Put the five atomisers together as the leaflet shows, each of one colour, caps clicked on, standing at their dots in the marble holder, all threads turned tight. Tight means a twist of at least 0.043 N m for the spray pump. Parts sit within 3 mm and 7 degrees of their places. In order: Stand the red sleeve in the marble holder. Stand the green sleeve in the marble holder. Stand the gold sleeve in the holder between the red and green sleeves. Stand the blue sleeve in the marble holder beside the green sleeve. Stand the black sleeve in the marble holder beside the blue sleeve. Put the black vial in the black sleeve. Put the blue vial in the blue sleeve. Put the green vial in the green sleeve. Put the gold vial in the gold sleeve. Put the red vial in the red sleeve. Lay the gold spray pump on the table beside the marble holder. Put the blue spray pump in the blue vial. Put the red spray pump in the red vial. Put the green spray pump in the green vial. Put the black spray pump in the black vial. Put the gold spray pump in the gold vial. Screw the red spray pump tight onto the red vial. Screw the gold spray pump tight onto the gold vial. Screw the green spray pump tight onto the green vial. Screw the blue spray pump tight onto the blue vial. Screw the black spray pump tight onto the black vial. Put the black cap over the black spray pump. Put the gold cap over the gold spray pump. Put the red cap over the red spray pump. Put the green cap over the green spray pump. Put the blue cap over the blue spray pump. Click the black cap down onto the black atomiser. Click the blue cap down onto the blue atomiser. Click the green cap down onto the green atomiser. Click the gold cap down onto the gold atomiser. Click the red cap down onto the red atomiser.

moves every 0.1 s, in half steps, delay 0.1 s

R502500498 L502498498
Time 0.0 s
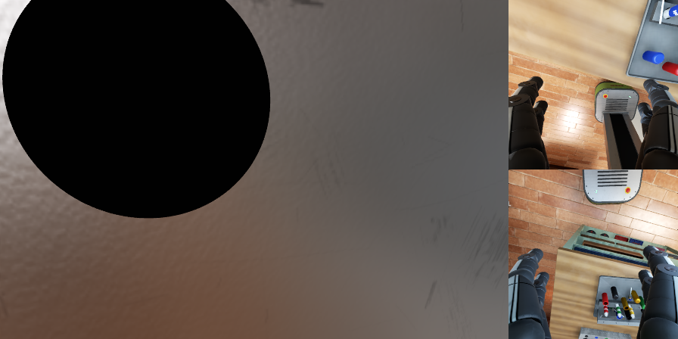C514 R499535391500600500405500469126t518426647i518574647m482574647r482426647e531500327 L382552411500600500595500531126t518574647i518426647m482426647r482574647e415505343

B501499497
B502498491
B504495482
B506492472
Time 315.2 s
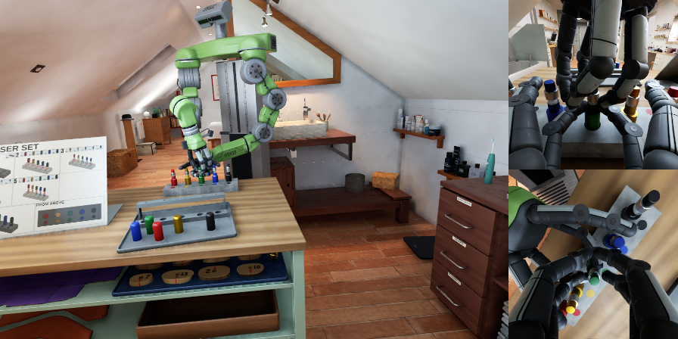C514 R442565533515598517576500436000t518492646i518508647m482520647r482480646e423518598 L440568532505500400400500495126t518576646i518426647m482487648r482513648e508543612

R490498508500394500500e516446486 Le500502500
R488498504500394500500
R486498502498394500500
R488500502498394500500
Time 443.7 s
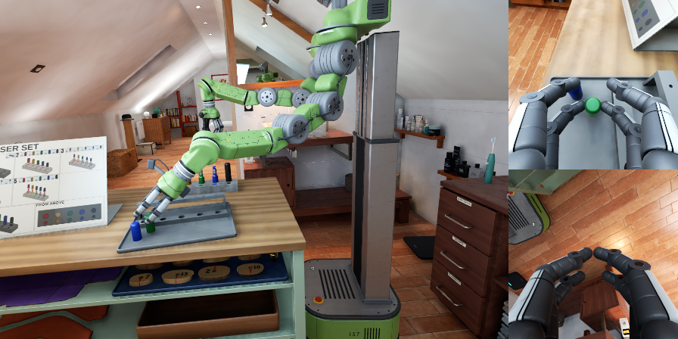C514 R443545629502599510409497542000t518492646i518508647m482520647r482480647e517500618 L417569437427567489486500599033t518525647i518475646m482482648r482518648e528525486

L509442536500510500500
L514448562500514500500
L516454584500516498500
L519460602500520496500
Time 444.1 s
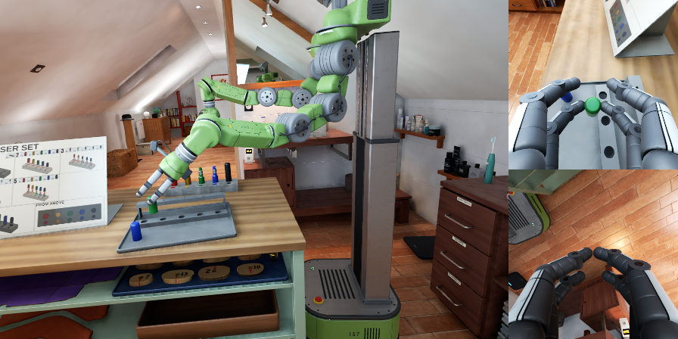C514 R443545629502599511409497542000t518492646i518508647m482520647r482480647e517500618 L419559447426567495493501600033t518525647i518475646m482482648r482518648e530525489

L521464611500524498500
L523468617500528498500
L523470621502528498500
L523470621502528500500
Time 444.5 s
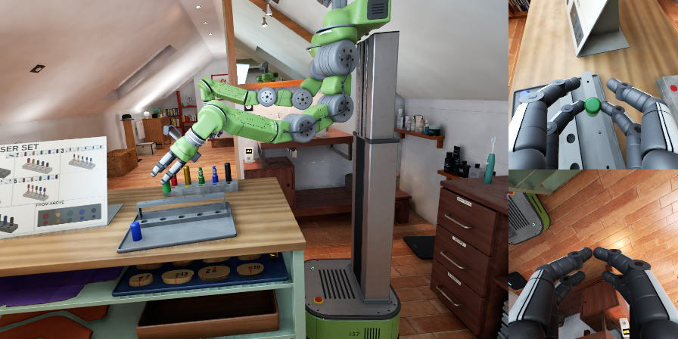C514 R443545629502599510409497542000t518492646i518508647m482520647r482480647e517500618 L423552471428569507511501599033t518525647i518475646m482482648r482518648e536526498

L525472619502530500500
L525470621502530500500
L525472619502528500500
L523474611502526502500
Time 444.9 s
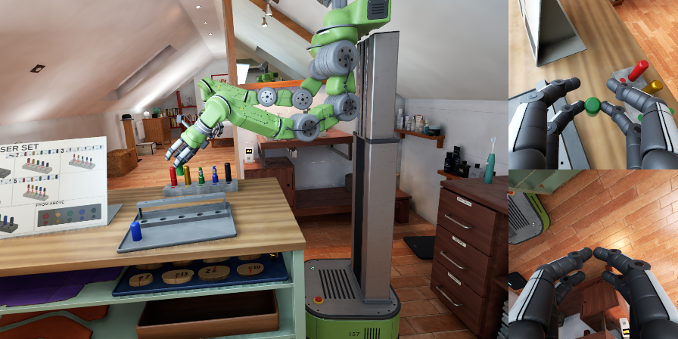C514 R443545629502599510409497542000t518492646i518508647m482520647r482480647e517500618 L428546497430568522531501595033t518525647i518475646m482482648r482518648e542527505

L523478603502524502500
L520484594502520502500
L518492586502518502500
L516502574502514502500
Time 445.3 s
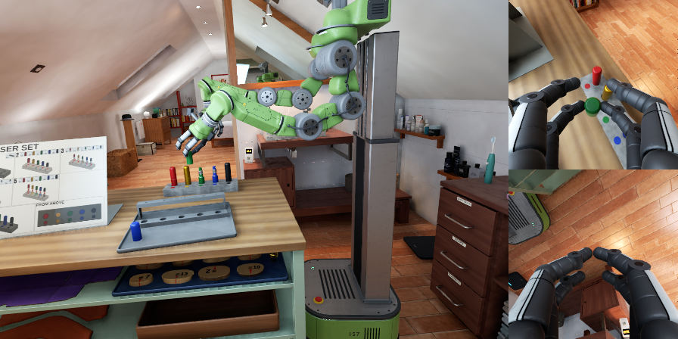C514 R443545629502599510409497542000t518492646i518508647m482520647r482480647e517500618 L433542521434567534547501588033t518525647i518475646m482482648r482518648e546527512

L513512558502512502500
L511524536
L506530518500506500500
L504522506
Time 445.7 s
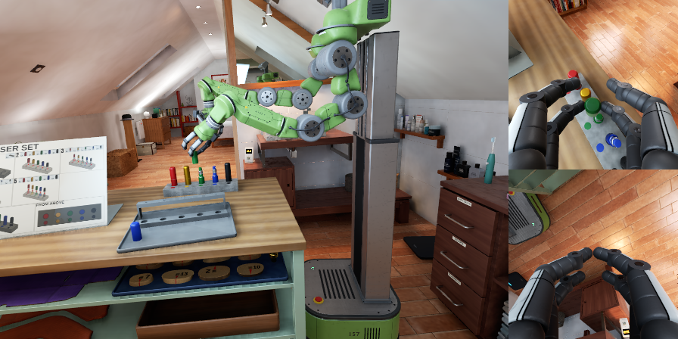C514 R443545629502599510409497542000t518492646i518508647m482520647r482480647e517500618 L435546530436567538552501586033t518525647i518475646m482482648r482518648e548529514

hold
hold
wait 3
L502500500
hold
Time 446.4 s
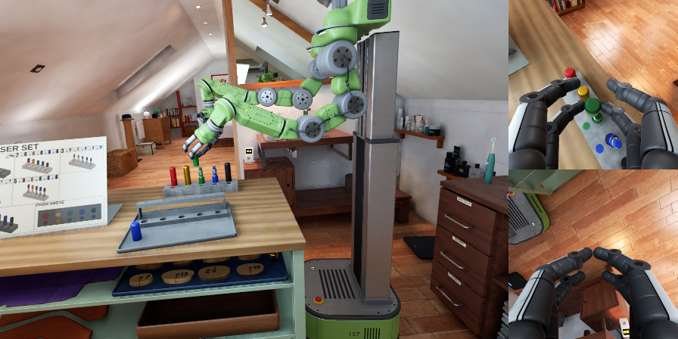C514 R443545629502599510409497542000t518492646i518508647m482520647r482480647e517500618 L435548530436567539553501585033t518525647i518475646m482482648r482518648e549530514

hold
hold
L516500504
L528502507
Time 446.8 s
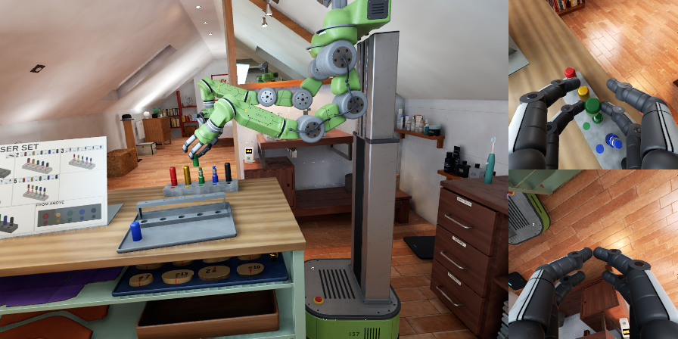C514 R443545629502599510409497542000t518492646i518508647m482520647r482480647e517500618 L435548530436567539553501585033t518525647i518475646m482482648r482518648e549530514

L522502505
L508504502
L502510500
L500514500
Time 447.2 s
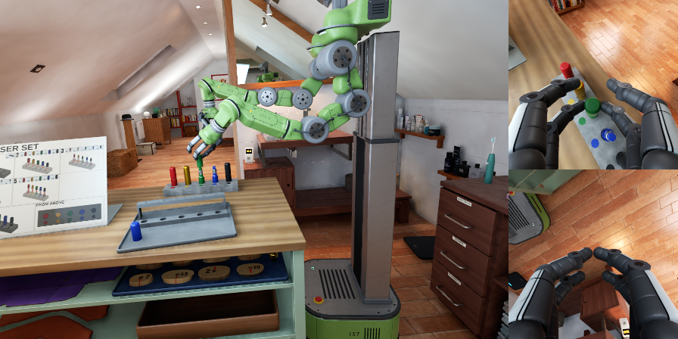C514 R443545629502599510409497542000t518492646i518508647m482520647r482480647e517500618 L439550531436567539553501585033t518525647i518475646m482482648r482518648e552531514

L500522500
L502530502
L504534502
L502532500
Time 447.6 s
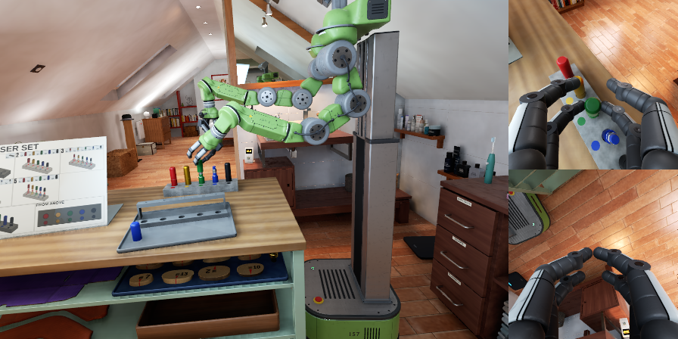C514 R443545629502599510409497542000t518492646i518508647m482520647r482480647e517500618 L439555531436567539553501585033t518525647i518475646m482482648r482518648e553532515

L502524500
L502512500
hold
hold
